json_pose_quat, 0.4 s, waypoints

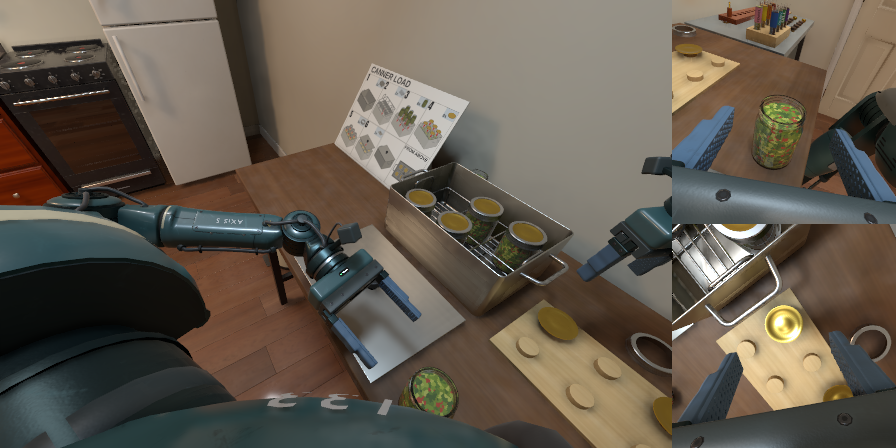R 555 -162 178, 9 10 -99, 66 -75 -1, 80. L 296 83 134, -22 -94 -27, -97 24 -1, 88. Base. Head 33 43. Camera 99 46 521, 61 40 -68, 55 -83 0
{"right": {"position": [0.555, -0.162, 0.178], "rotation": [0.030, -0.934, -0.350, -0.060], "gripper": 0.080}, "left": {"position": [0.296, 0.083, 0.134], "rotation": [0.473, 0.489, -0.628, 0.378], "gripper": 0.088}, "base": [0.000, 0.000, 0.000], "head": [0.583, 0.750]}

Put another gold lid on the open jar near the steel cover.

{"right": {"position": [0.555, -0.163, 0.178], "rotation": [0.029, -0.935, -0.349, -0.060]}, "left": {"position": [0.296, 0.082, 0.135]}, "base": [-0.003, -0.011, 0.019], "head": [0.580, 0.750]}
